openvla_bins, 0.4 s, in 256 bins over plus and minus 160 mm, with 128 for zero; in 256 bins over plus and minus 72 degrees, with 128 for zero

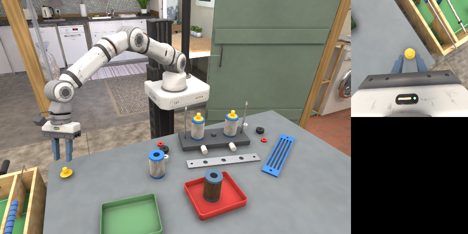R -385 137 756, -5 98 19, -99 -7 12, 34. Camera 583, 0 -86 -51

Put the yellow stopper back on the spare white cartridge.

127 149 134 128 128 128 78
